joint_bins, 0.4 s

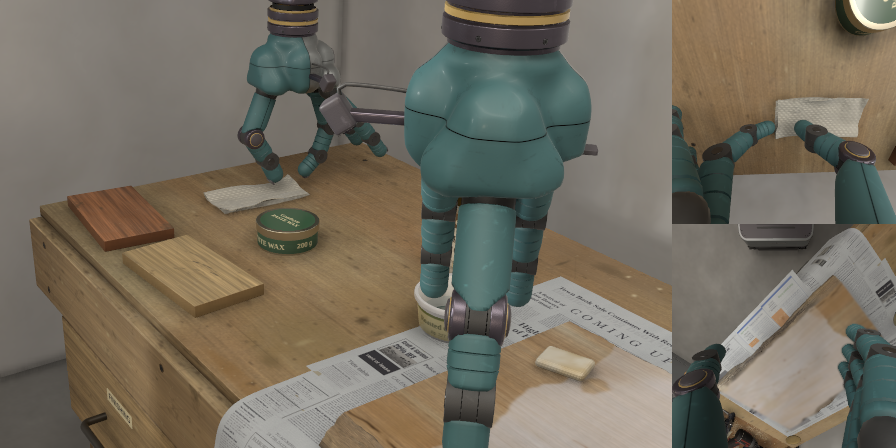R joints -27 51 -9 79 -13 58 -62, 751 57 234, 0 0 -100, 0 100 0, 202, tips 0 -119 232, 37 116 235, 0 116 235, -37 116 235. L joints 58 46 -6 67 -7 50 -15, 424 913 45, 0 -1 -100, -74 -68 1, 33, tips 0 33 231, 37 -163 208, 0 -28 233, -37 -163 208. Torso joints 231. Camera 740 -569 598, -14 90 -40, 99 17 3

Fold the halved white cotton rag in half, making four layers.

128 128 128 128 128 128 128 255 128 128 128 128 128 128 128 128 128 128 128 128 129 131 128 127 128 126 128 32 128 129 129 128 127 127 128 127 129 128 127 127 128
